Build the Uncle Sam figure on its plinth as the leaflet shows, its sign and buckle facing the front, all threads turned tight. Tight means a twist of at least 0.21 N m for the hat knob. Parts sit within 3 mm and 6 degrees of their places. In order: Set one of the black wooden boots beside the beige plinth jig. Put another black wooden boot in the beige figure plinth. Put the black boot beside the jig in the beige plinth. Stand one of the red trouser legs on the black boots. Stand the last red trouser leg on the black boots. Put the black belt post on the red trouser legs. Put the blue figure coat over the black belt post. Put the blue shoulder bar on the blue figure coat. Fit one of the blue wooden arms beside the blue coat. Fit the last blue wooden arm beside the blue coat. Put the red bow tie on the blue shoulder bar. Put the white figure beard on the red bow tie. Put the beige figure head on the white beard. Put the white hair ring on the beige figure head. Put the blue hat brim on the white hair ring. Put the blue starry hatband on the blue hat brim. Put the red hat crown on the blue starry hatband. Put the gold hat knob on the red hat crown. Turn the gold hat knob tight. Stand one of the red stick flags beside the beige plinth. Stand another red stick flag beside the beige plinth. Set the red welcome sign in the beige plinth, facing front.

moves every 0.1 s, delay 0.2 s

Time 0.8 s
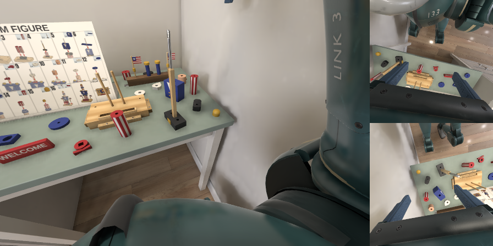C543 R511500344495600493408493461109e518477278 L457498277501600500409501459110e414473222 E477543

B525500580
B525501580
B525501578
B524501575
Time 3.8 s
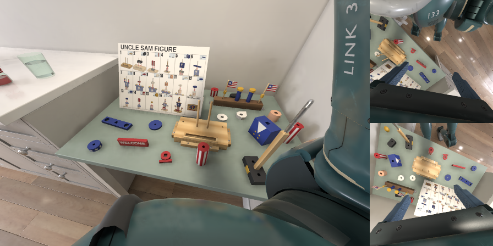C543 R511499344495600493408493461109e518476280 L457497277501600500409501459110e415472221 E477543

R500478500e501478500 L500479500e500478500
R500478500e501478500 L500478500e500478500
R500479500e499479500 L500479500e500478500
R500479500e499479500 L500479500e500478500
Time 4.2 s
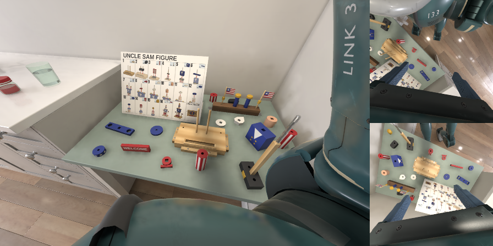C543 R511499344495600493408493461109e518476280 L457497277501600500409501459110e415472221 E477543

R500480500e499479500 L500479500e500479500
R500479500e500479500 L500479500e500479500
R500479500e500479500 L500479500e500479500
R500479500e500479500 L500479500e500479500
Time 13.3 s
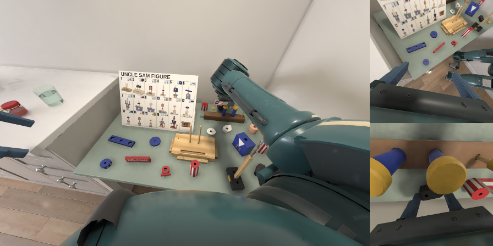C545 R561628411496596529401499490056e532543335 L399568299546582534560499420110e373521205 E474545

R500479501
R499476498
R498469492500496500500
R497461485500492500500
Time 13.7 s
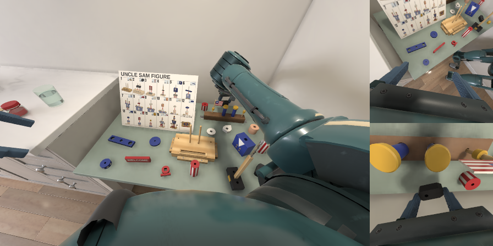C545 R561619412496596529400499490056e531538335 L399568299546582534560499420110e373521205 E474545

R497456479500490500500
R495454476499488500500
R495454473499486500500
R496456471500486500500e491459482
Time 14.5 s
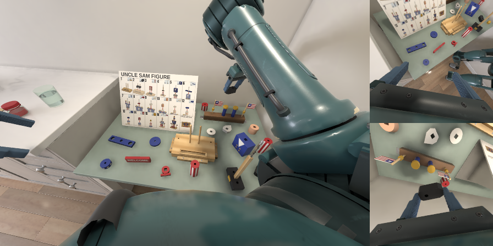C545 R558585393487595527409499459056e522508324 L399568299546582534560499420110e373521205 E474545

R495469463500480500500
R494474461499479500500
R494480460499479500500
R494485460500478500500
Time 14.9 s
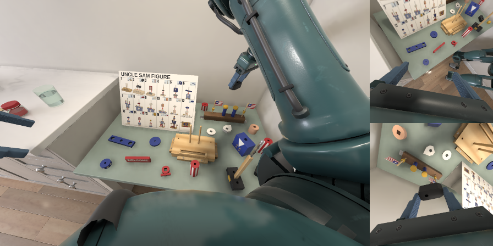C545 R556571378480595523423499436056e519495314 L399568299546582534560499420110e373521205 E474545

R494492459500476500500e500480478
R493500459499475499500e501483480
R494509460499476499500
R495516462500476500500
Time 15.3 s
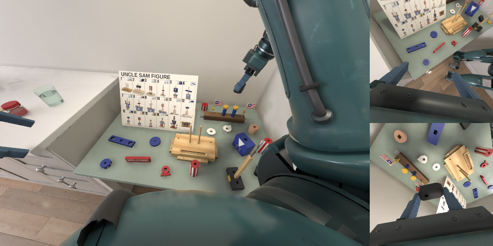C545 R553565361474595515448499415056e518486304 L399568299546582534560499420110e373521205 E474545

R495524465500477500500
R495530467500478500500
R496535470500479500500
R497539473500480500500e511503512
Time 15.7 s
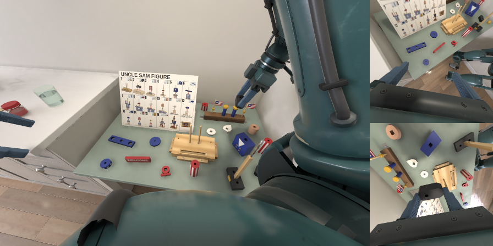C545 R551573345471596506479500402056e519482299 L399568299546582534560499420110e373521205 E474545

R498543476500481500500e513506517
R498545479500483499500e514510521
R498548482500484499500
R498550484500485500500
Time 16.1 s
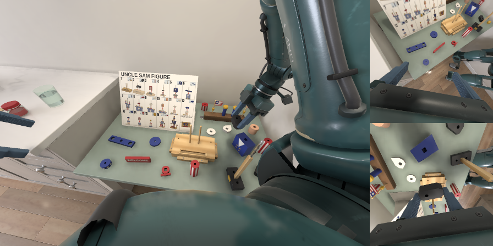C545 R550590334470595497508500400056e523484304 L399568299546582534560499420110e373521205 E474545

R499551486500486500500
R500551487500487500500
R499549490500489499500e510535529
R500545493501492499500e494542525
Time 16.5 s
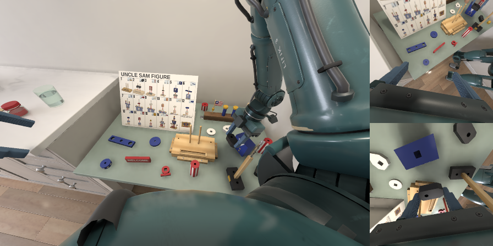C545 R550611327471595491529499404056e530492316 L399568299546582534560499420110e373521205 E474545

R500534496501495500500e485539518
R500523499e485530511
R500511500500500500500
R500504500
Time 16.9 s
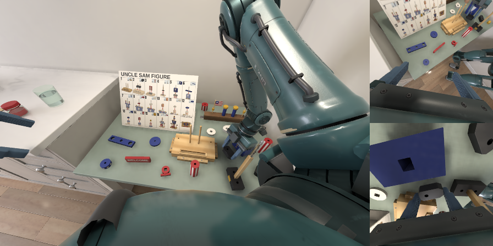C545 R549628324473595488539500408056e530508326 L399568299546582534560499420110e373521205 E474545

hold
hold
R500505500e496507502
R500509500499500500500e494513503
R500507500e495510502
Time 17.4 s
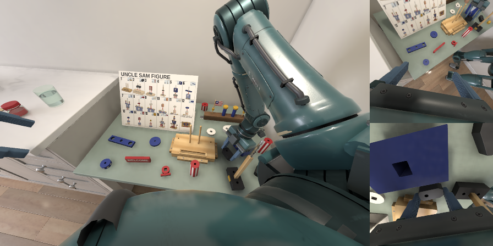C545 R549630325473595488538499408056e527512328 L399568299546582534560499420110e373521205 E474545

hold
hold
hold
R500500500500500500512
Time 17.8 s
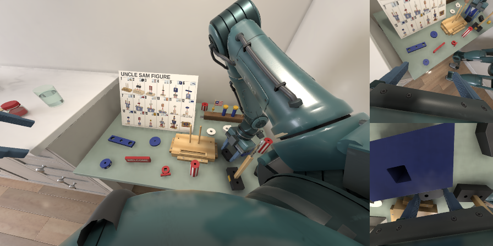C545 R549632324473595487538499408056e526515328 L399568299546582534560499420110e373521205 E474545

hold
hold
hold
R501499501
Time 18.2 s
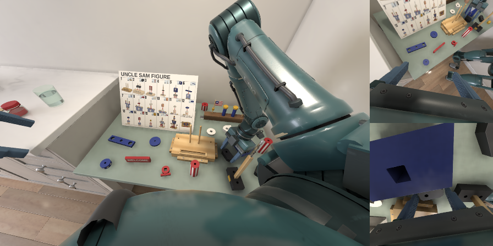C545 R549632324473595487538499408068e526515328 L399568299546582534560499420110e373521205 E474545

R503492501e493499497
R504484502e486497494
R505478502e488491492
R507476502500501499500
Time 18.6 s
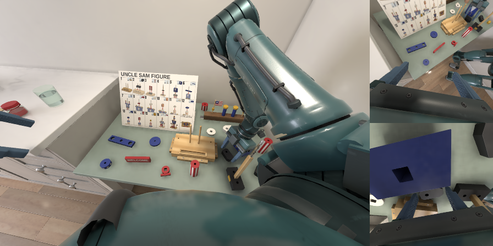C545 R550630325473595487538499408068e525515328 L399568299546582534560499420110e373521205 E474545

R508472501501505497500
R509469500502509494509
R511467497503515489500
R514469494504519486500
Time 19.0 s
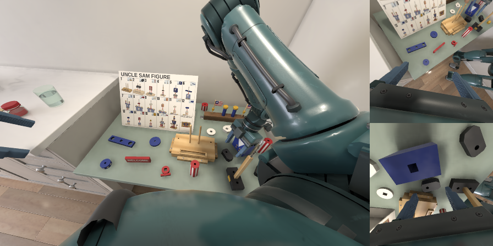C545 R553619326475596490534499406068e520510324 L399568299546582534560499420110e373521205 E474545

R516474491503522484500
R519480489501524483500
R521488487499525482500e473504481
R522496485498525482500e483504488
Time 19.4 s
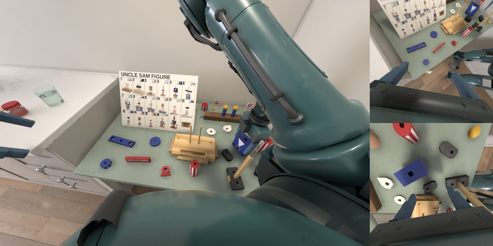C545 R559607323494600499506499400077e511501313 L399568299546582534560499420110e373521205 E474545

R523504484496524482500e493505497
R524510483495524483500e495513505
R524517482494523484500e493529513
R523523482493522485500e492541518
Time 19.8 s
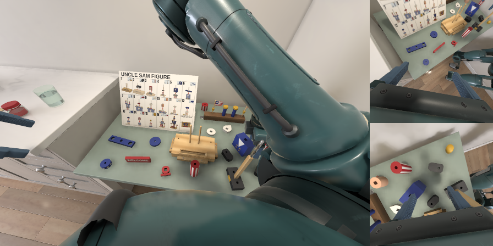C545 R569606317519598493471499404077e503503308 L399568299546582534560499420110e373521205 E474545

R520528484493518488500
R517530486494515491500
R512527490497509495500
R507520494
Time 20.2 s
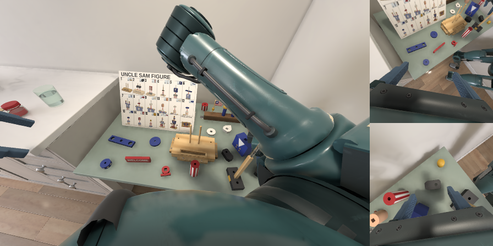C545 R578616310533591477444499417077e501517314 L399568299546582534560500420110e373521205 E474545

R503511497
R500504499500500500500
hold
hold
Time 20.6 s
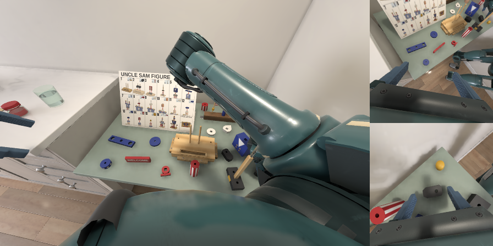C545 R581624307535590473440499420077e504526320 L399568299546582534560499420110e373521205 E474545

R501506499
R501513499
R502516498
R502515498
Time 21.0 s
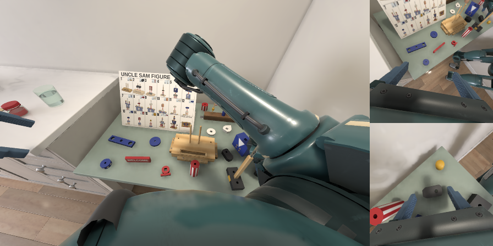C545 R581625307535590473440500420077e504527320 L399568299546582534560499420110e373521205 E474545

R502512498
R502509499
R501506499
R500504500
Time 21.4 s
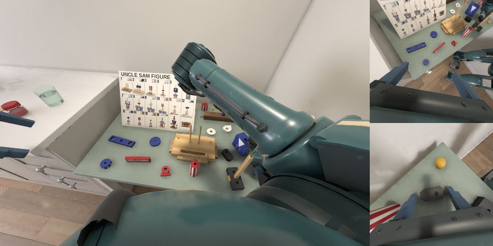C545 R582631306535590473440499420077e506531322 L399568299546582534560499420110e373521205 E474545

R500502500
hold
hold
R500500500500500500460
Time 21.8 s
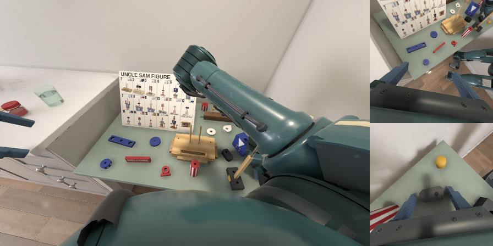C545 R582632306535590473440500420077e507533323 L399568299546582534560499420110e373521205 E474545

R500500500500500500460
R500500500500500500460
R500500500500500500460
R500500500500500500460
R500500500500500500490
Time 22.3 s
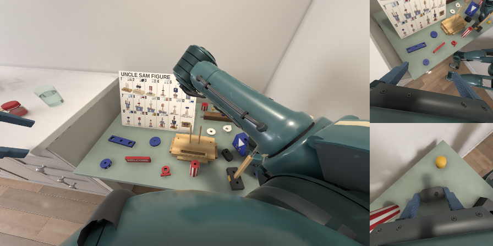C545 R582632306535590473440500420057e507533323 L399568299546582534560499420110e373521205 E474545

R500500500500500500490
R500500500500500500490
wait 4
R500491500
R501482501500499500500
R502473506500495500500
R503468512500490500500e493475489
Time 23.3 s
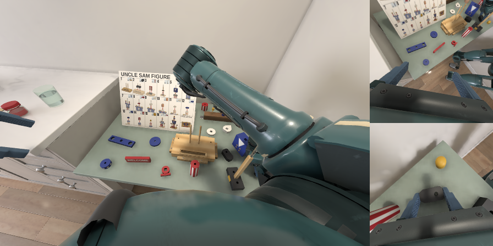C545 R582631306535590473440499420056e506532323 L399568299546582534560499420110e373521205 E474545

R503465517500483500500e493470486
R503465519499478500500
R502466521499476500500
R501467521500475500500
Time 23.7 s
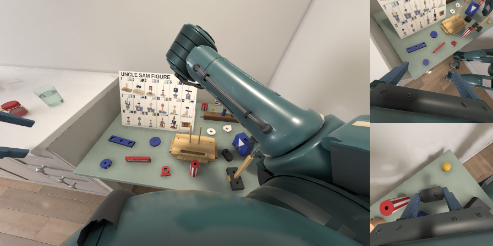C545 R583619311538590479452499412056e504522318 L399568299546582534560499420110e373521205 E474545

R500469521500474500500
R499471520500473500500e503467481
R498472520500472500500e513457480
R496474519500472500500e520454479
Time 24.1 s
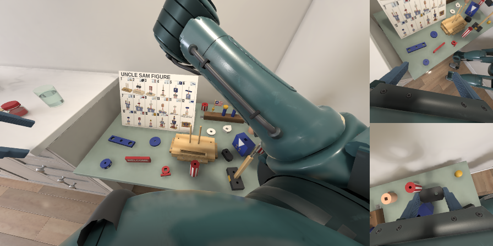C545 R583605319543590493486499401056e501510311 L399568299546582534560499420110e373521205 E474545

R495476519500472500500e522457478
R493478519500471500500
R492479518500470500500
R490481516500470500500
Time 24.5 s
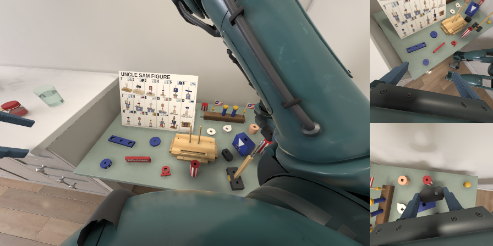C545 R581594328542590510526499404056e508492302 L399568299546582534560499420110e373521205 E474545

R489483515500470500500e539466475
R488484515500469500500e543469475
R486486513500469501500e547473475
R484488512500468501500e547479477
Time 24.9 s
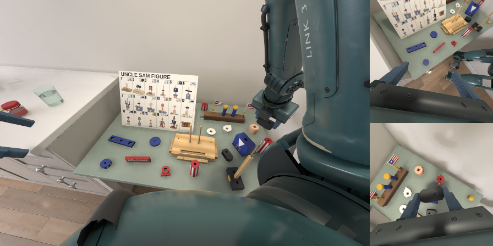C545 R577585335534590527564499424056e522477292 L399568299546582534560499420110e373521205 E474545

R483490510500468500500
R483492509500468500500
R482493507500469500500
R481495506500469501500e520497491
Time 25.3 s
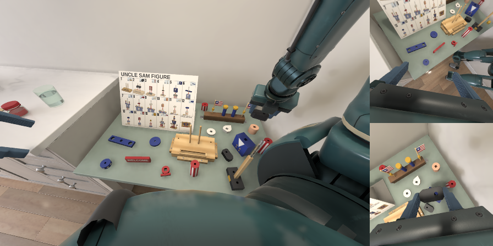C545 R571580340518590539592499460056e540468282 L399568299546582534560499420110e373521205 E474545

R479497504501469501500e507499497
R478498503501469500500e504500501
R477499502501469500500e506500503
R477501500500468500500e502502507
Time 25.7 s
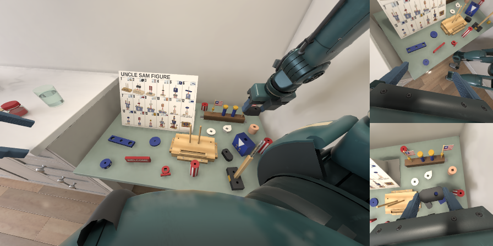C545 R563578342498590543600500504056e549466279 L399568299546582534560499420110e373521205 E474545

R476504498500468500500e494503511
R475505496500469500500e487505514
R474506495500470500500e481506516
R474508494500470500500e477508518
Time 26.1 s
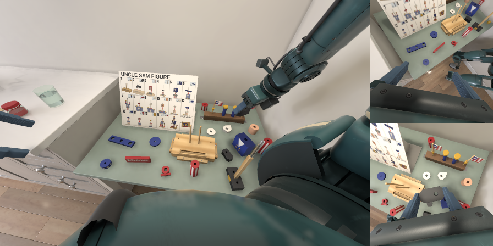C545 R553578342479590538588500548056e549467281 L399568299546582534560499420110e373521205 E474545

R473509493501470500500e473510519
R473510491501471500500e469512518
R472512489500471500500e468514517
R471514489500472500500e469516516
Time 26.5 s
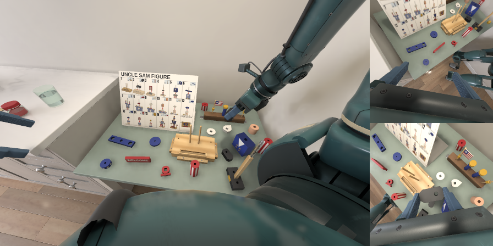C545 R542582339465590526560500580056e540470288 L399568299546582534560499420110e373521205 E474545

R471514490500476500500e466517513
R471513491500480500500e470515508
R476510494500488501500e478512504
R483507498500495501500e484508500
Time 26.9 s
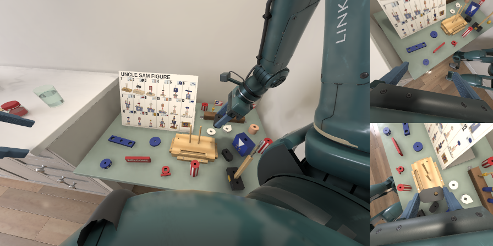C545 R530587335458590511524500597056e526477294 L399568299546582534560499420110e373521205 E474545

R490503501e489505499
R494501501e492503499
R497501500
hold
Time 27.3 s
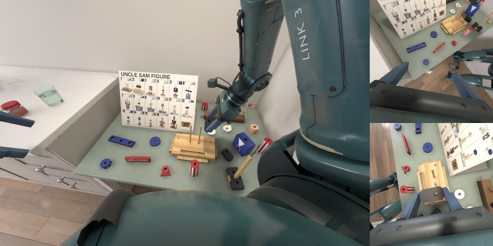C545 R523590333457590506513500599056e518480295 L399568299546582534560499420110e373521205 E474545

R500500500
hold
hold
R493500502e487505497
R487501504e477511495
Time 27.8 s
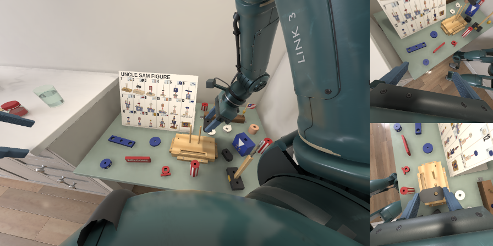C545 R522591333457590506513500599056e517481295 L399568299546582534560499420110e373521205 E474545

R485503504e475513495
R487505503e481512498
R492506502e488509501
R497507501
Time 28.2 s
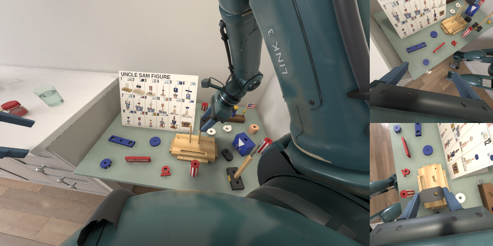C545 R518591334457590506513500599056e510484294 L399568299546582534560499420110e373521205 E474545

R500507500
R501507500
hold
R500502500
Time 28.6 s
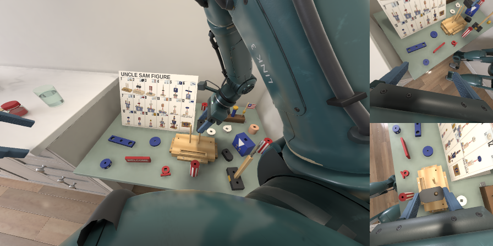C545 R516594335457590506513500599056e507488295 L399568299546582534560499420110e373521205 E474545

hold
hold
R500510500499501499500e493510506
R500522500e489520513
R500532500500500500500e488528520
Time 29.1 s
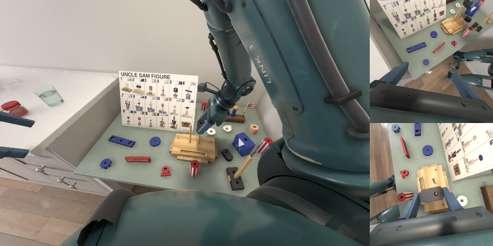C545 R516595335457590506513500599056e507488296 L399568299546582534560499420110e373521205 E474545

R500536500e489532522
R500539500e489535522
R500539500e489536519
R500535500e492534516
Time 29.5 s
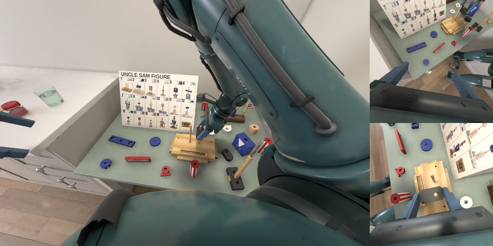C545 R516607335457590505514501599056e502499303 L399568299546582534560499420110e373521205 E474545

R500529500e494529512
R501521500e496521508
R500514500
R500507500
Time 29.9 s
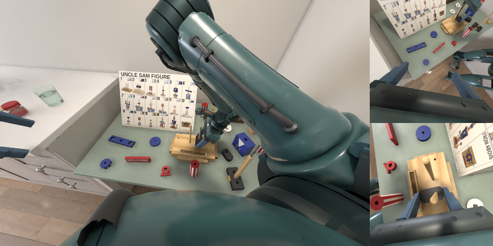C545 R516621335457590505514501599056e499513310 L399568299546582534560499420110e373521205 E474545

hold
hold
R500501500499500499512
hold
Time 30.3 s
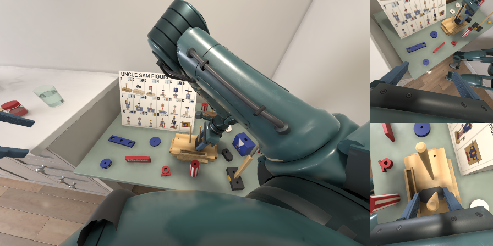C545 R516625335457590505514501599056e498516311 L399568299546582534560500420110e373521205 E474545

hold
hold
R501499500 L502500501
R504493499 L510500502
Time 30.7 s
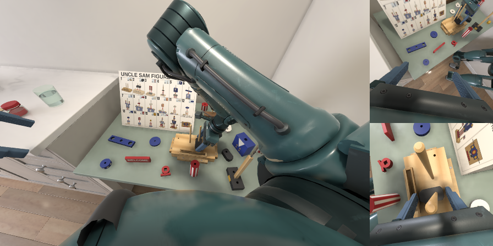C545 R516625335457590505514502599068e498516311 L399568299546582534560499420110e373521205 E474545

R507485499 L520499503500500501500
R509480499 L533499505498501503500
R511478500 L544499507497502505467
R514477505500501501500 L552501508496502506500e510475528
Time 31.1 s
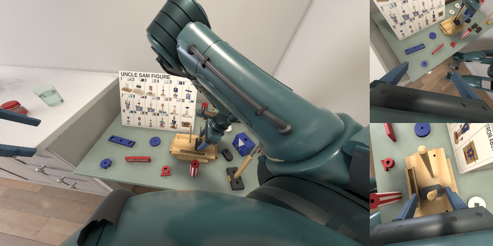C545 R518621334458590505514501599068e499514310 L404567300545583534560500420110e374520206 E474545

R519475512500503502500 L554501508495502507500e515470533
R524475524501506503500 L555502507495502507500e519470538
R527476534501508504500 L555502508495502507500e522472540
R529477539501509505500 L555503508496502506500e527474541
